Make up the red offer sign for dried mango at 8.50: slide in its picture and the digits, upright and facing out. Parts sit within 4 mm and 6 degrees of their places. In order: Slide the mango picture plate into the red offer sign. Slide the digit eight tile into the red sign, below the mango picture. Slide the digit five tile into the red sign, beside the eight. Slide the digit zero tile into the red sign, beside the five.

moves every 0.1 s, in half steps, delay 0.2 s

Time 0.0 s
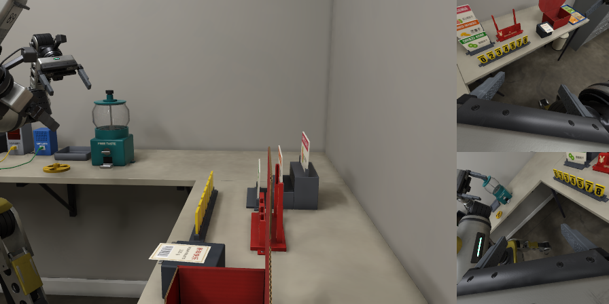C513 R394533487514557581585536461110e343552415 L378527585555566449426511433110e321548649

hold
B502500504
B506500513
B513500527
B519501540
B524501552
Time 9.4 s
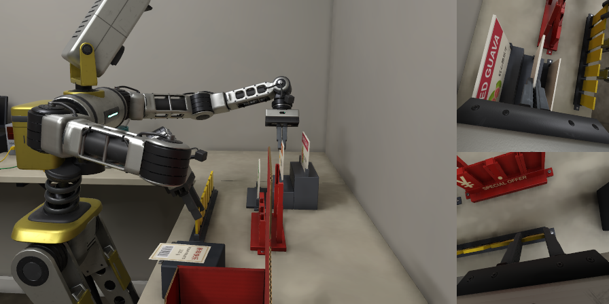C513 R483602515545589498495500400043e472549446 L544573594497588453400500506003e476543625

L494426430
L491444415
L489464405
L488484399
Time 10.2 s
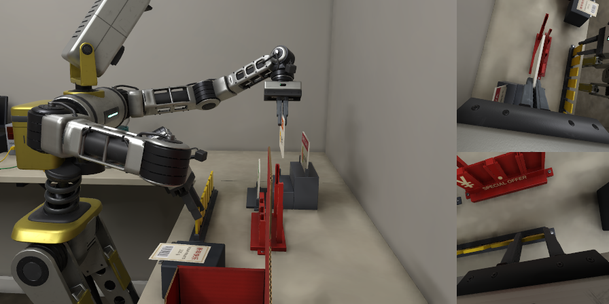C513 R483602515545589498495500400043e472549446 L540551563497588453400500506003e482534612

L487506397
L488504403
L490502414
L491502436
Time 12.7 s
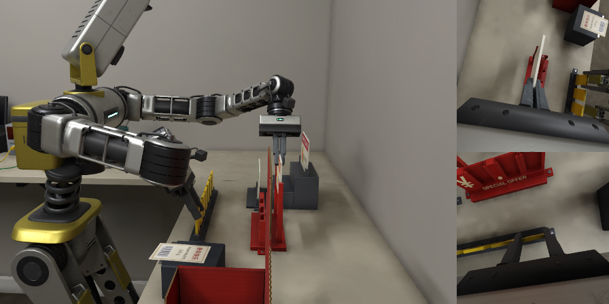C513 R483602515545589498495500400043e472549446 L535571525497588453400500506003e485544596

L500500500
hold
hold
hold
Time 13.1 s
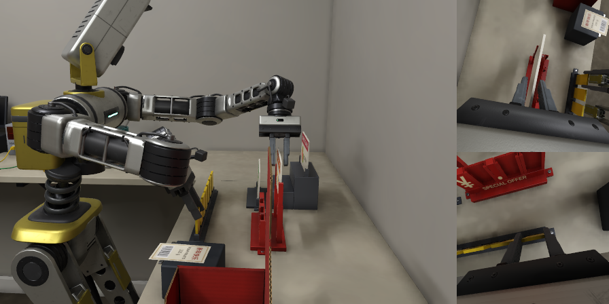C513 R483602515545589498495500400043e472549446 L535571525497589454400500506022e485544596

R500486500 L500482500
R500472500 L500462500
R500460500 L499438503
R500452500 L498428513
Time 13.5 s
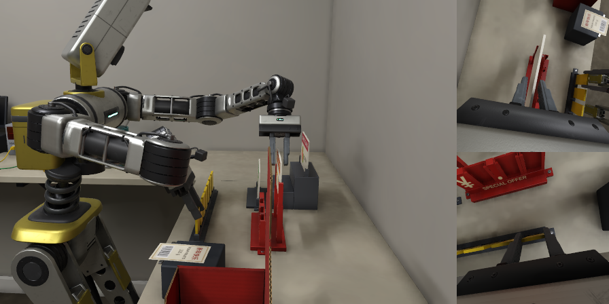C513 R483601515545589498495500400043e472548446 L535570525497589454400500506022e485543596

R507440505 L494438545
R518434511 L489460578500500500538
R542448525 L488476597
R562470536 L488486599
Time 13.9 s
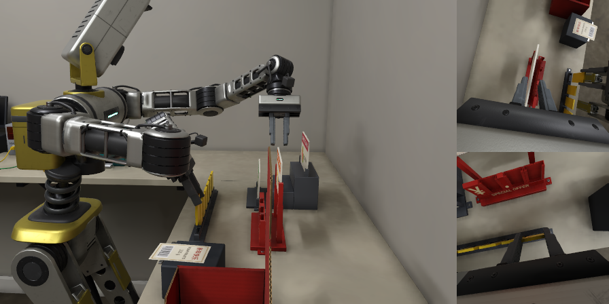C513 R483591515545589498495501400043e473543446 L534556529498589454400500506022e485536597

R574484541 L488490599
R578488543 L486488600
R575488542 L485486598
R575490542 L487488597
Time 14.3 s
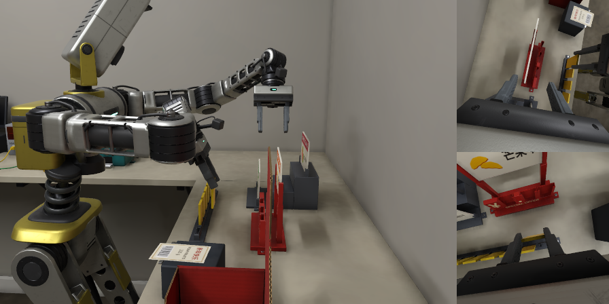C513 R495583522545589497494500400043e475538452 L532552550498589454400501506060e482537613

R578492540 L488490592e471490554
R578496536 L489492582e473490545
R570500529e507492537 L491492561e476490534
R560502521 L494494538e483486523
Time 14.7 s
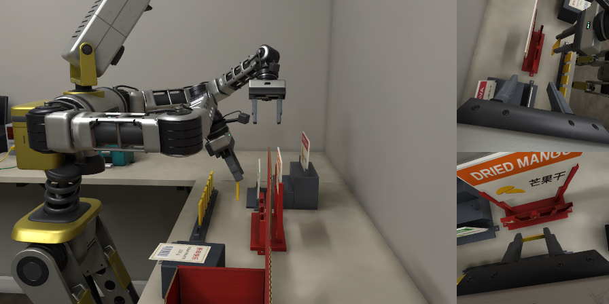C513 R512581531545589497494500400043e478537461 L529550571498588453400501506060e475537626

R546504513 L498498517e489488513
R529506506 L500500504
R514502504
hold
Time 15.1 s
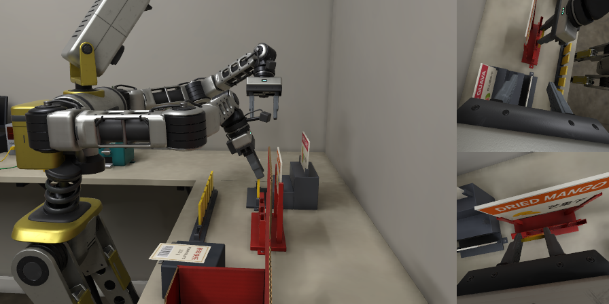C513 R525581535545589498494500400043e479536468 L528548580498588453400500506060e472534632

L500500500
hold
R501502497
R501510497 L500500500
R501518497
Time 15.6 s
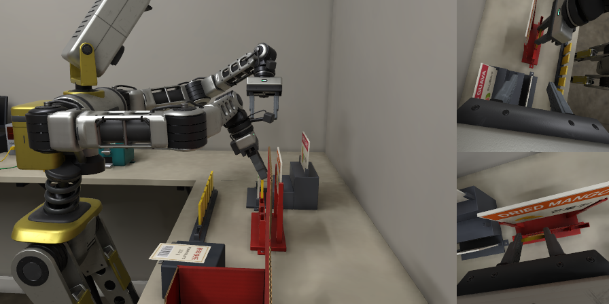C513 R526581536545589498495500400043e480537469 L528548580498589454400500506060e472534632

R502522499499500498500
R500524500
R498532501
R500540500
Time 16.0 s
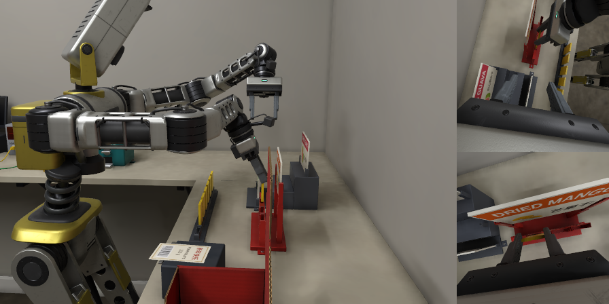C513 R527584535546589497494500400043e479538468 L528548580498589454400500506060e472534632

R502542499
R500540500
R500530500
R500520500
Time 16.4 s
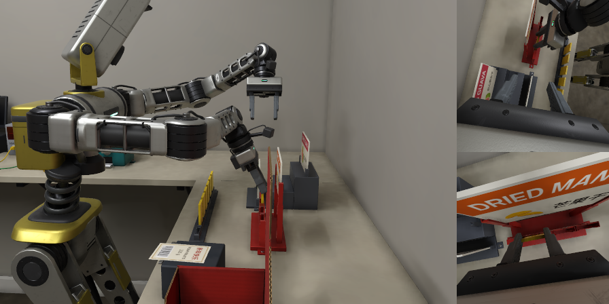C513 R527592535546589497495500400043e479542468 L528548580498589454400500506060e472534632

R500510500
hold
hold
R500504500501500502510
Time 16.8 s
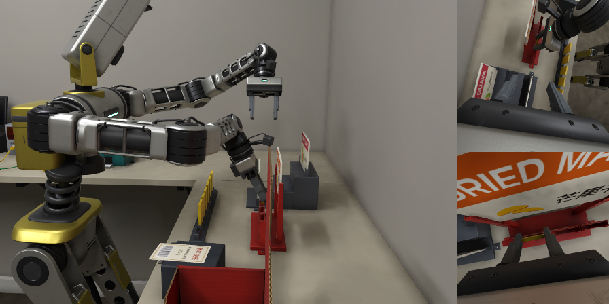C513 R527597535546589497495500400043e479545468 L528548580498589454400500506060e472534632

R500504500501500502507
hold
R500498500
hold
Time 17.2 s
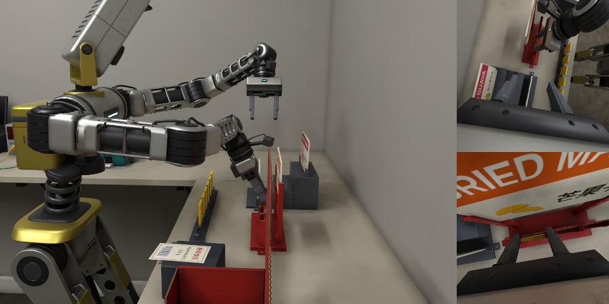C513 R527597535546589498495500400050e479545468 L528548580498589454400500506060e472534632

hold
hold
R500480500
R496458500
R477444504499500498500
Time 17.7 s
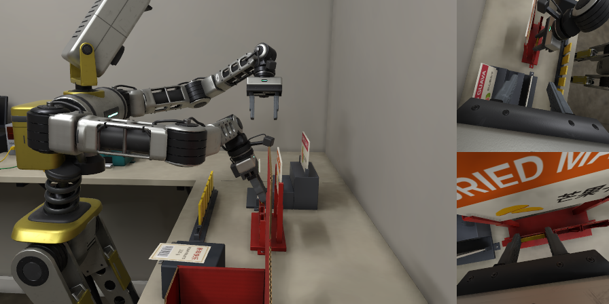C513 R527597535546589498495500400050e479545468 L528548580498589454400500506060e472534632

R452444509
R425466518499500498500
R404496521499500498500
R396512523499500498500
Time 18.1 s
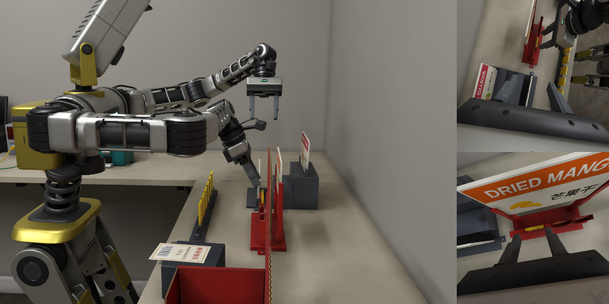C513 R520585537547588498495500400050e479540468 L528548580498589454400500506060e472534632

R394516524499502498500
R400522523
R410526519500500500500e501498538
R432522514e502480531
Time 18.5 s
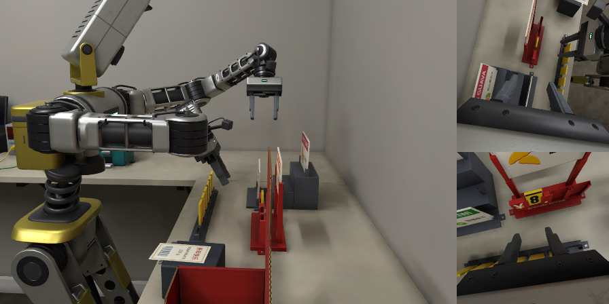C513 R497588542548588497494500400050e480540471 L528548580498589454400500506060e472534632

R457516509
R480510505500500500500
hold
hold
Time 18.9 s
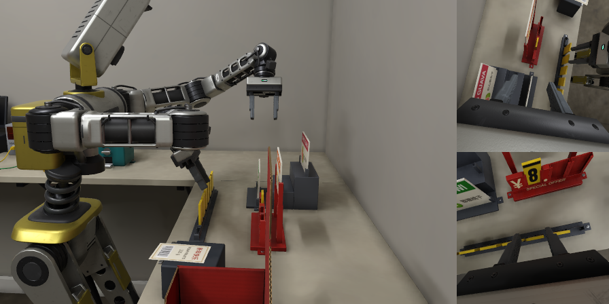C513 R485592545548587497494500400050e480539478 L528548580498589454400500506060e472534632

hold
R500514500
R500530500
R500536500
R501536502
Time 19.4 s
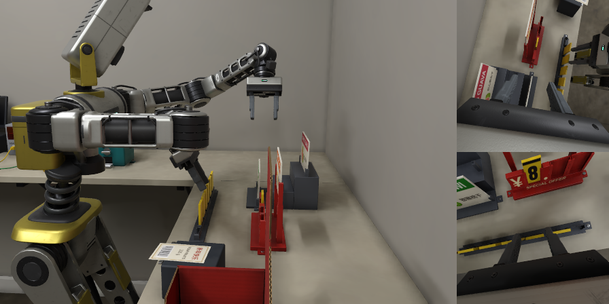C513 R484593545549587497494500400050e480540478 L528548580498589454400500506060e472534632

R500530500
R500524500
hold
R500504500
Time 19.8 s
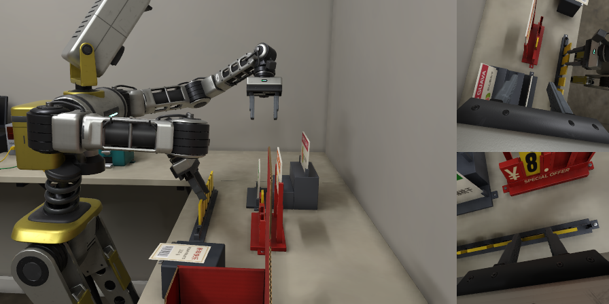C513 R484601545549587497494500400050e480544479 L528548580498589454400500506060e472534632

hold
R500500500498500501460
R500500500498500501460
R500500500500500500460
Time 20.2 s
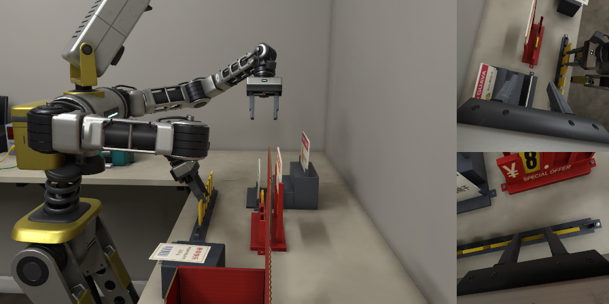C513 R484602545549587497494500400050e480545479 L528548580498589454400500506060e472534632

R500500500502500499490
R500500500500500500490
R500500500500500500490
hold
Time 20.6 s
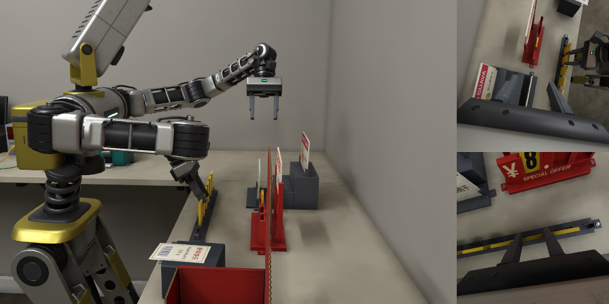C513 R484602545548587497494500400043e480545479 L528548580498589454400500506060e472534632

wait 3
R500480500
R500460500
R502438499
R506428494
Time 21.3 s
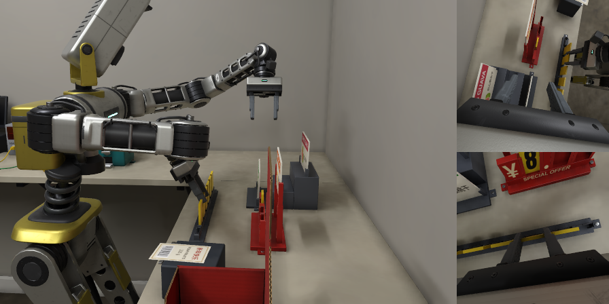C513 R484601545548587497494500400043e480544479 L528548580498589454400500506060e472534632

R533432477
R562448455
R582466442
R590480435
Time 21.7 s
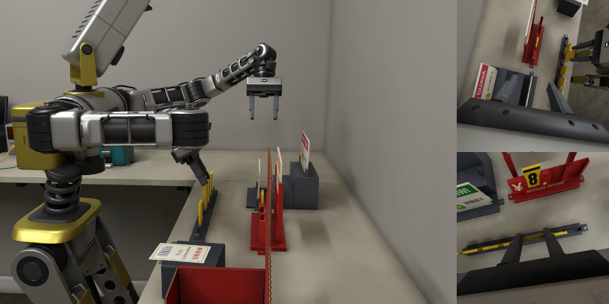C513 R487587543548587497494500400043e480537475 L528548581498589454400500506060e472534632

R591486434
R592488436e484492436
R590494444e487492457
R586500453
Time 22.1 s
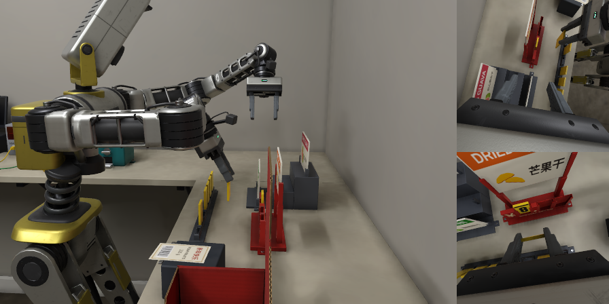C513 R505581529548588497494500400043e478535459 L528548580498589454400500506060e472534632

R567504468
R545504481
R521502493
hold
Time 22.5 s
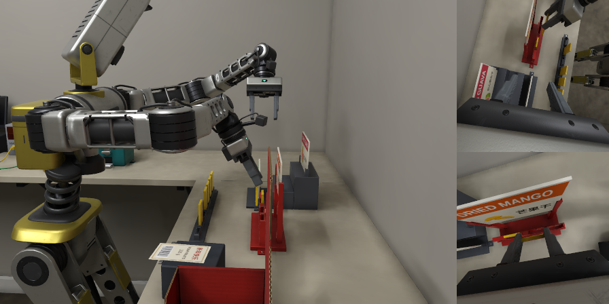C513 R523581519548588497494500400043e475534452 L528548580498589454400500506060e472534632

hold
hold
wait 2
R498500501
hold
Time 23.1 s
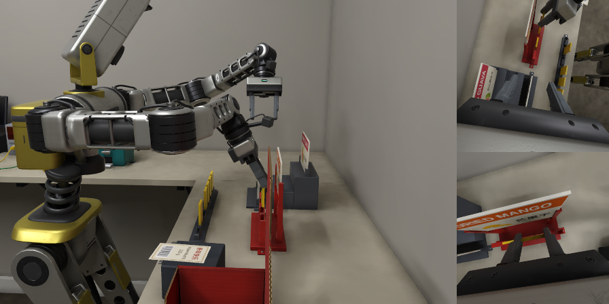C513 R526581518548587497494500400043e475534452 L528548580498589454400500506060e472534632

R498500501
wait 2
R500510500
R500518500
R500524500
R500524500
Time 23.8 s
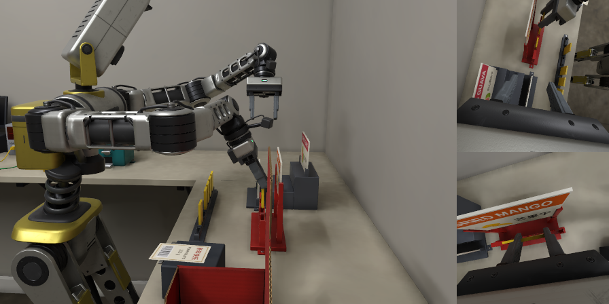C513 R525583518548587497494500400043e475535452 L528548580498589454400500506060e472534632

R500532500
R500538500501500502500
R500540500
R500540500
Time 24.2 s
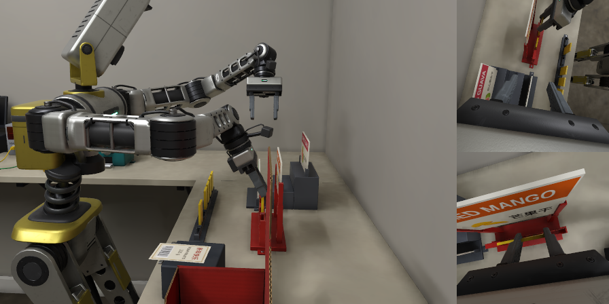C513 R525589518548588497494499400043e475538452 L528548580498589454400500506060e472534632

R500532500
R500520500
R500510500
hold
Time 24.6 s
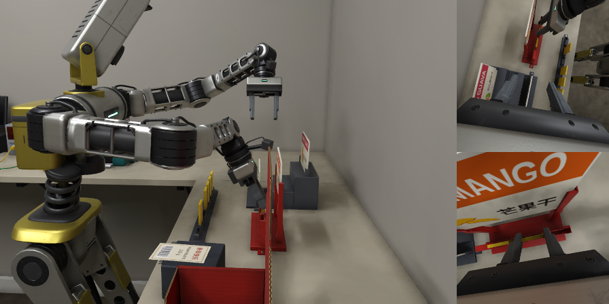C513 R525596518548588497494500400043e475542452 L528548580498589454400500506060e472534632

hold
R500502500500500500510
R500502500500500500507
hold
hold
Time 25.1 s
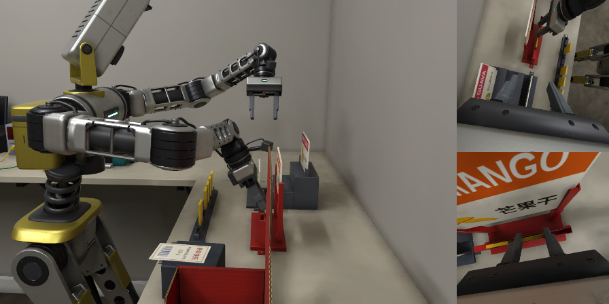C513 R525597518548588497494500400047e475543452 L528548580498589454400500506060e472534632

hold
hold
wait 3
R502500499
hold
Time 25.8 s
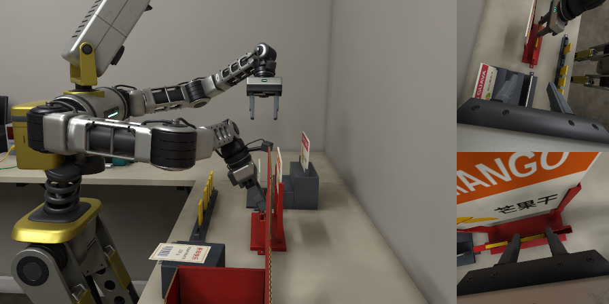C513 R525597518548588497494500400050e475543452 L528548580498589454400500506060e472534632

hold
hold
R500480500
R497458502
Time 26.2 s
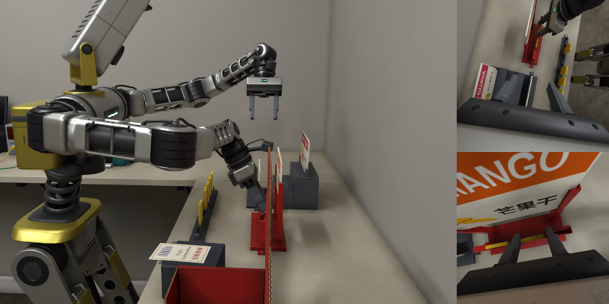C513 R526597518548588497494500400050e475543452 L528548580498589454400500506060e472534632

R482440508500496500500
R462436517500488500500
R436452532502480499500
R419474548502472496500e500484500
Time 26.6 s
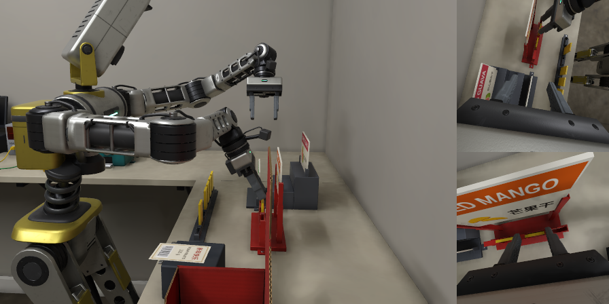C513 R523588519548588498496500400050e475539452 L528548580498589454400500506060e472534632

R427492562502466496500e504490511
R445500568503464498476
R465506571502464499500
R477508573503462498500
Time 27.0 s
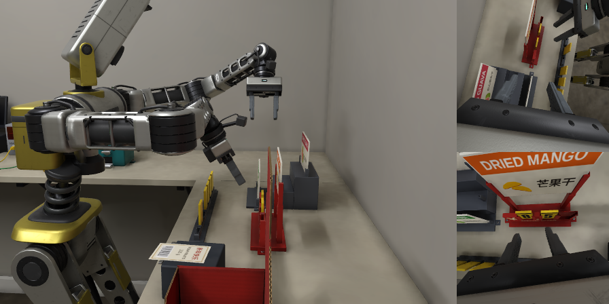C513 R508583530549586510518501402049e475535452 L528548580498589454400500506060e472534632

R481512575503462498500
R482510573502464496500
R482510573502464496500
R482510573505464497500
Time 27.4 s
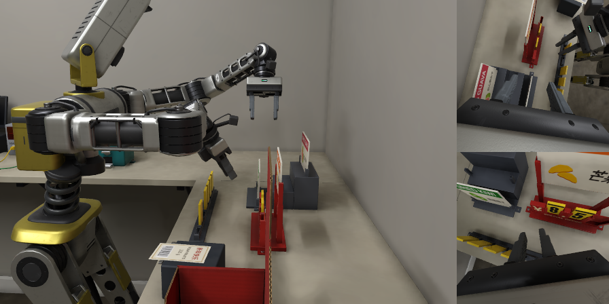C513 R503584546546585525544502410026e478537459 L528548580498589454400500506060e472534632

R480510574505462497500
R479508572502462496500e505504536
R479508572502464496500
R479510572503464498500
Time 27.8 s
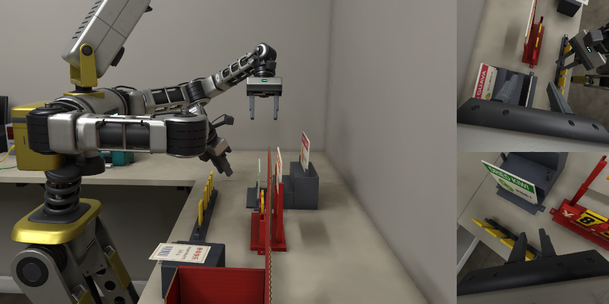C513 R499587562539583539567503426026e479540468 L528548580498589454400500506060e472534632

R479510572503464498500
R479508572504464495500
R479508572504462495500
R478510570503462498500
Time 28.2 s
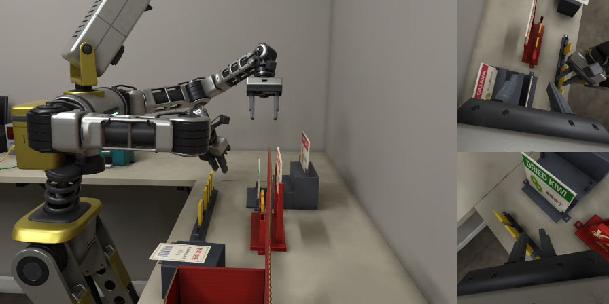C513 R495589577529582549585502447026e480542477 L528548580498589454400500506060e472534632

R478510570503464498500
R478508570504464495500
R479508565504466495500
R481508559503468498500
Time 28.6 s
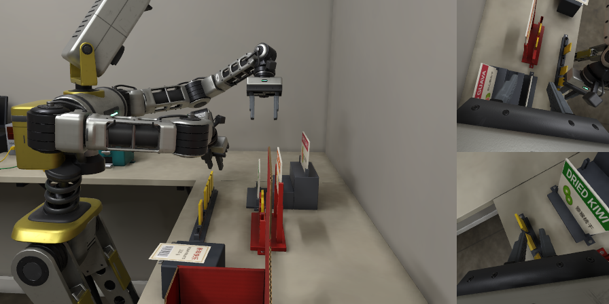C513 R490591593516580557596501472026e479545488 L528548580498589454400500506060e472534632

R486504545502476499500
R491502528502484499500
R495502512
R499502503502498499500
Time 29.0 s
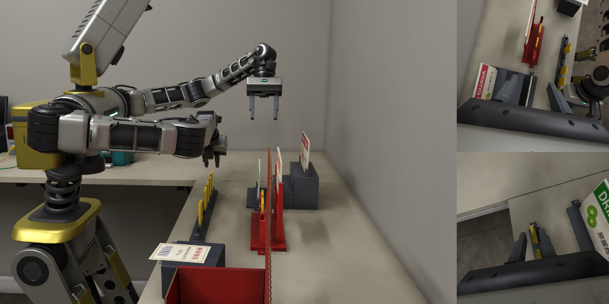C513 R487592604505579561600500492026e477548498 L528548580498589454400500506060e472534632

R500500500
hold
R500502500
R500514500
R500528500
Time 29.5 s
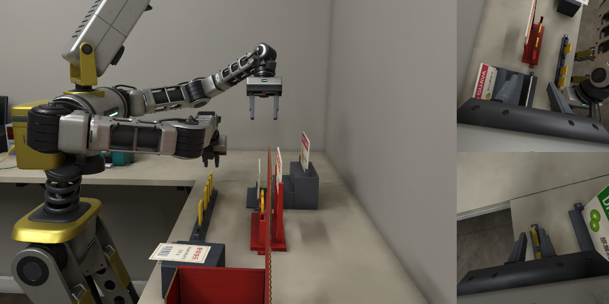C513 R487592605504578562600500494026e476549500 L528548580498589454400500506060e472534632

R500536500498500501500
R500536500
R500530500
R500524500
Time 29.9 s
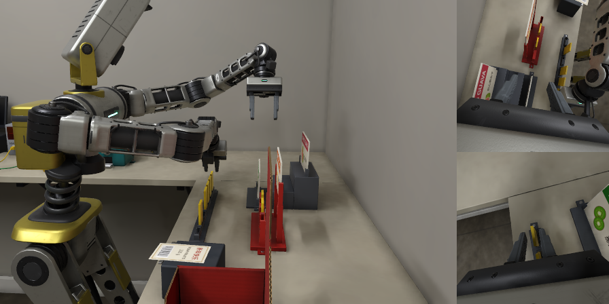C513 R486597605504579561600500494026e476551500 L528548580498589454400500506060e472534632

R500512500
R500504500
hold
R500500500500500500474
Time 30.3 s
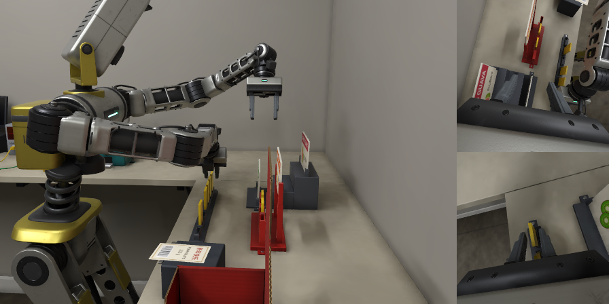C513 R486602605504579561600500494026e475554500 L528548580498589454400500506060e472534632

hold
hold
hold
hold
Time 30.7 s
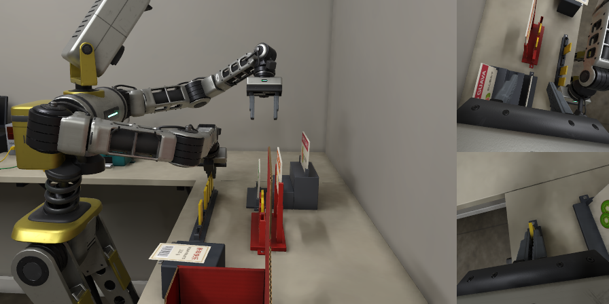C513 R487602605504579561600500494005e475554500 L528548580498589454400500506060e472534632

hold
R500482500
R500462500
R500442500
R501432495
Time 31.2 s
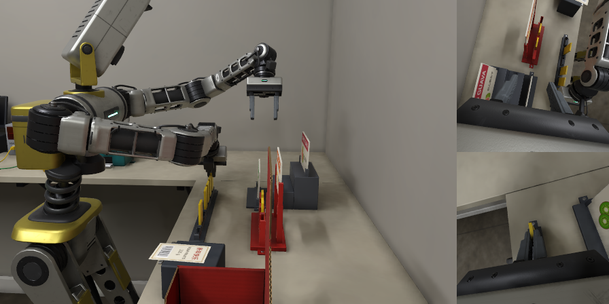C513 R486600605504579561600500494005e475553500 L528548580498589454400500506060e472534632

R512426472
R520430447
R529450421
R531470406
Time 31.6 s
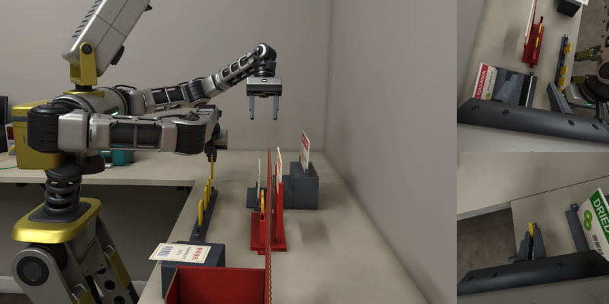C513 R488585601504579561600500494005e477546498 L528548581498589454400500506060e472534632

R531484397
R527492395
R521498396
R517500393
